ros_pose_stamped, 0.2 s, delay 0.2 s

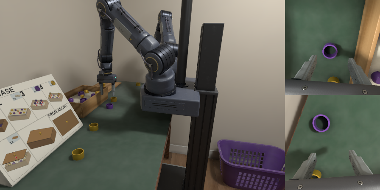R 247 -586 93, 0 0 -100, -56 83 0, 67. L 415 2 101, 0 0 -100, 100 2 0, 64. Base. Camera -73 1022 464, 23 -92 -32, -97 -25 2
right_pose: {position: {x: 0.2469, y: -0.5863, z: 0.0929}, orientation: {x: 0.291, y: -0.957, z: -0.001, w: 0.001}}
right_gripper: {position: 0.0667}
left_pose: {position: {x: 0.4146, y: 0.0022, z: 0.1010}, orientation: {x: -0.700, y: -0.714, z: -0.001, w: 0.003}}
left_gripper: {position: 0.0641}
base: {forward: 0.0000, left: 0.0000, turn_left: 0.000}

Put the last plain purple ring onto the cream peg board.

right_pose: {position: {x: 0.2138, y: -0.6380, z: 0.0646}, orientation: {x: 0.262, y: -0.965, z: 0.001, w: 0.000}}
left_pose: {position: {x: 0.4077, y: -0.0042, z: 0.0670}, orientation: {x: -0.700, y: -0.714, z: 0.000, w: 0.003}}
base: {forward: 0.0002, left: 0.0000, turn_left: 0.000}
